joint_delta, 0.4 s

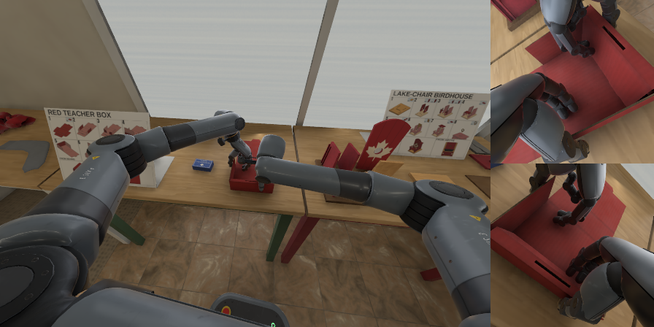R joints 67 35 -76 103 54 -79 77, 528 32 40, -31 -5 -95, 94 11 -31, 33, tips 17 25 124, 26 75 125, 6 75 125, -13 40 66. L joints 67 45 -68 74 97 -70 -40, 621 151 26, -14 28 -95, -16 94 30, 44, tips 17 -17 123, 26 -77 124, 6 -77 124, -13 -40 67. Torso joints 609. Base. Head 11 46. Camera 125 16 565, 69 14 -71, 20 -98 0

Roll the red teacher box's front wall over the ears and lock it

R501497502493512499488482t500506498i500497499m500496499r500500500 L498486494479501496493511t500500500i500500500m500479503r500500500 B500500500
